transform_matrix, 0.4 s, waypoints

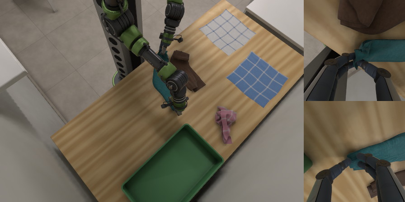R 399 -306 823, -10 9 -99, -78 61 14, 13, tips 0 -16 145, 12 14 147, -12 15 147. L 176 -41 825, -14 -13 -98, 39 -92 6, 0, tips 0 10 144, 12 -2 145, -12 -3 146. Base. Camera 441 -624 1750, -16 29 -94, 86 51 1
right matrix: -0.617 -0.780 -0.103 0.399 -0.787 0.610 0.089 -0.306 -0.007 0.136 -0.991 0.823; gripper: 0.013; thumb: 0.000 -0.016 0.145; index: 0.012 0.014 0.147; middle: -0.012 0.015 0.147
left matrix: 0.911 0.390 -0.137 0.176 0.374 -0.919 -0.127 -0.041 -0.175 0.064 -0.982 0.825; gripper: 0.000; thumb: 0.000 0.010 0.144; index: 0.012 -0.002 0.145; middle: -0.012 -0.003 0.146
base: 0.000 0.000 0.000

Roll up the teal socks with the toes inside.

right matrix: -0.799 -0.594 -0.096 0.358 -0.601 0.776 0.194 -0.289 -0.041 0.213 -0.976 0.847; gripper: 0.000; thumb: 0.000 -0.010 0.145; index: 0.012 0.005 0.146; middle: -0.012 0.007 0.147
left matrix: 0.908 0.391 -0.147 0.175 0.376 -0.918 -0.124 -0.041 -0.184 0.057 -0.981 0.825; thumb: 0.000 -0.012 0.131; index: 0.012 0.015 0.136; middle: -0.012 0.015 0.136
base: 0.000 -0.001 0.000
